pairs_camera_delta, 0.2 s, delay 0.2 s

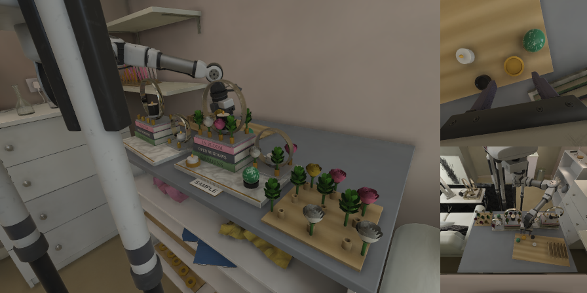R 27 -87 922, 22 86 47, 57 28 -77, 74. Base. Camera 351, -7 -92 -39

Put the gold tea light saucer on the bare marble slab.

position x=+13 y=+1 z=+3 rotation rx=+3.0 ry=+1.7 rz=-3.0 | base forward=+0 left=+0 turn_left=+0.0
